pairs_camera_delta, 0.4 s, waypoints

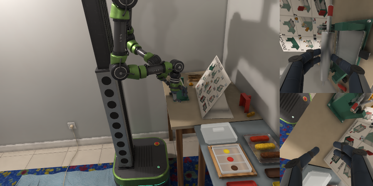R 274 30 1361, 45 63 64, 61 -74 29, 36, tips 0 -27 146, 12 26 146, -12 26 146. L 271 -90 1558, 89 37 27, -45 71 53, 22, tips 0 18 144, 12 -21 146, -12 -20 146. Base. Camera 1659, -12 -86 -50

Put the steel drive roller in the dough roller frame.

R: position x=+0 y=+0 z=+0 grip=-1 thumb thumb_x=+0 thumb_y=+1 thumb_z=+0 index index_x=+0 index_y=-1 index_z=+0 middle middle_x=+0 middle_y=+0 middle_z=+0 | L: position x=+1 y=+12 z=+4 rotation rx=+1.8 ry=-0.2 rz=-0.4 grip=-15 thumb thumb_x=+0 thumb_y=-34 thumb_z=-19 index index_x=+0 index_y=+31 index_z=-15 middle middle_x=+0 middle_y=+31 middle_z=-14 | base forward=+0 left=+0 turn_left=+0.0
